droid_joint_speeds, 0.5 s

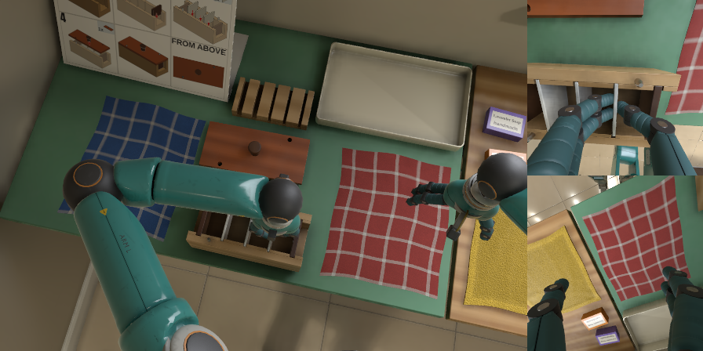R joints 105 34 -82 80 97 -83 -23, 507 -12 166, 0 0 -100, 0 100 0, 126, tips 0 -75 146, 12 74 147, -12 74 147. L joints 53 77 -48 134 -102 90 -5, 324 269 82, -2 4 -100, 30 -95 -4, 0, tips 0 9 145, 12 -8 146, -12 -8 147. Torso joints 464. Base. Camera 129 166 1121, 26 17 -95, 51 -86 -1

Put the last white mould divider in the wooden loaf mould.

[0.00, 0.00, 0.00, 0.00, 0.00, 0.00, 0.00, 0.00, 0.000, 0.000, 0.000, 0.000, 0.000, 0.000, 0.000, 0.000, 0.000, 0.00, 0.00, 0.00, 0.00, 0.00, 0.00, 0.00, 0.89, 0.000, 0.040, 0.013, 0.000, -0.035, 0.011, 0.000, -0.037, 0.012, 0.000, 0.000, 0.000, 0.000]
